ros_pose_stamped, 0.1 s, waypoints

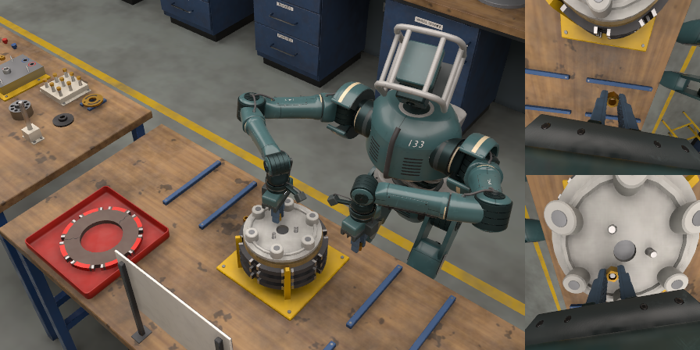R 450 -184 183, 0 0 -100, 98 22 0, 20. L 429 86 232, 0 1 -100, -100 8 0, 18. Base. Camera 1388 624 1490, -54 -50 -68, -66 75 -3
right_pose: {position: {x: 0.4495, y: -0.1837, z: 0.1834}, orientation: {x: 0.625, y: 0.780, z: -0.001, w: 0.001}}
right_gripper: {position: 0.0196}
left_pose: {position: {x: 0.4287, y: 0.0861, z: 0.2318}, orientation: {x: -0.679, y: 0.734, z: 0.001, w: 0.003}}
left_gripper: {position: 0.0182}
base: {forward: 0.0000, left: 0.0000, turn_left: 0.000}

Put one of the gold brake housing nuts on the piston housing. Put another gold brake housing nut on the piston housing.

right_pose: {position: {x: 0.4495, y: -0.1835, z: 0.1830}, orientation: {x: 0.664, y: 0.748, z: 0.000, w: 0.002}}
right_gripper: {position: 0.0292}
left_pose: {position: {x: 0.4291, y: 0.0859, z: 0.2312}, orientation: {x: -0.679, y: 0.734, z: 0.001, w: 0.003}}
left_gripper: {position: 0.0000}
base: {forward: 0.0001, left: 0.0000, turn_left: 0.000}
